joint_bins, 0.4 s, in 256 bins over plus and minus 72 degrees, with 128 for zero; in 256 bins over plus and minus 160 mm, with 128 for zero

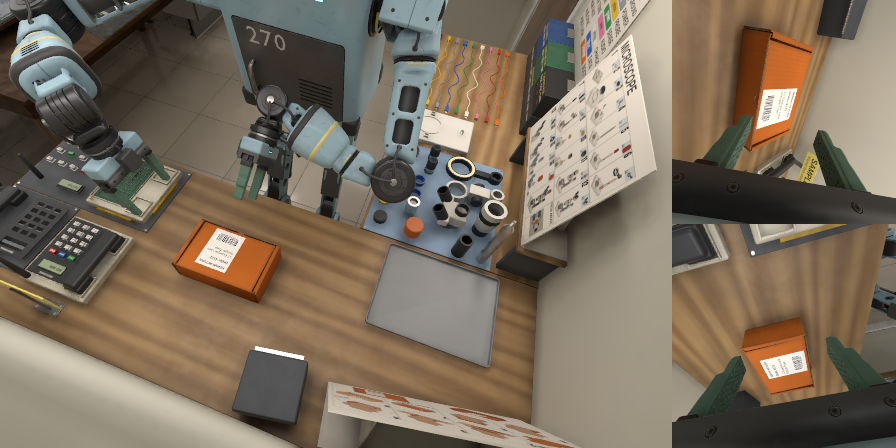R joints 81 46 -79 102 89 -75 -38, 455 -168 975, -1 34 -94, -100 -1 0, 90. L joints 50 15 -83 126 -10 -109 -9, 365 14 956, 79 -1 -62, 62 2 79, 70. Torso joints 509. Base. Camera 761 335 1612, -52 -14 -85, -35 93 7

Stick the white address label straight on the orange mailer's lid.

done
